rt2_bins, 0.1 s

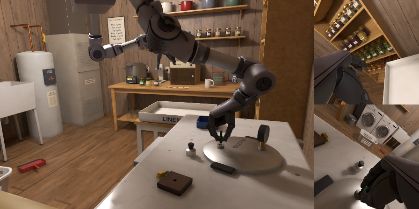R 302 -494 921, 0 0 -100, -63 78 0, 10, tips 14 33 124, 21 55 125, 5 61 125, -12 42 56, -28 40 51. L 487 327 1105, 22 1 -98, -95 24 -21, 96, tips 15 12 123, 26 -105 124, 5 -106 125, -16 -106 122, -40 -102 103. Base. Camera -149 -1054 1210, 36 90 -24, 92 -38 -3

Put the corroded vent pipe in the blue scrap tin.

0 128 128 128 128 128 128 255 128 127 128 128 129 128 128 128 128 128 128 128 128 128 128 128 128 128 128 128 128 0 128 128 128 128 128 128 128 128 128 128 128 128 128 128 128 128 128 128
